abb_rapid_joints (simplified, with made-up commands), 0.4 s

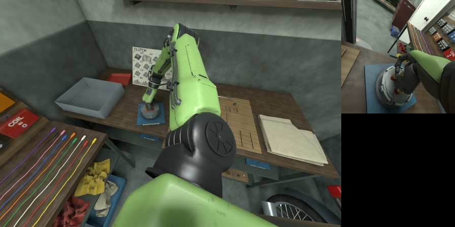R joints -62 116 74 55 46, 393 -473 96, 1 -4 -100, 20 98 -4, 0, tips 12 37 106, 26 54 108, 7 44 70, -10 41 62. Torso joints 765. Base. Head -66 52. Camera 80 -68 663, 25 -56 -79, -91 -41 0
MoveAbsJ [-61.5,116.5,73.7,54.9,46.1], v10, fine, tool0;
g_MoveTo 0.0;
Set_thumb [12.3,37.5,106.4];
Set_index [25.6,54.0,108.3];
Set_middle [6.8,44.2,70.3];
Set_ring [-10.1,41.5,62.5];
Set_torso [764.7];
Set_base [0.0,0.0,0.0];
Set_head [-66.0,52.1];

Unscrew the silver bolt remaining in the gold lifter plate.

MoveAbsJ [-61.6,116.4,73.8,54.8,46.0], v10, fine, tool0;
g_MoveTo 1.2;
Set_thumb [10.4,34.6,105.7];
Set_index [25.4,58.9,108.2];
Set_middle [6.7,44.2,69.9];
Set_ring [-10.1,41.4,62.6];
